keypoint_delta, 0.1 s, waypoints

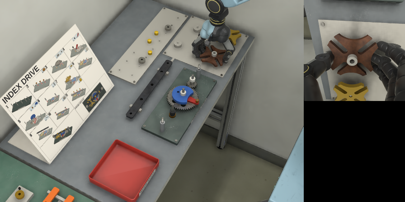R 258 1351 1352, 2 100 0, -87 2 50, 78, tips 0 -56 176, 30 56 178, 0 46 178, -30 56 178. Base. Camera 1371, 0 78 63, 100 0 0

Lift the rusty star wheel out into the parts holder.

R503502500502501498494499503t500499500i500501500m500501500r500501500 B500500500
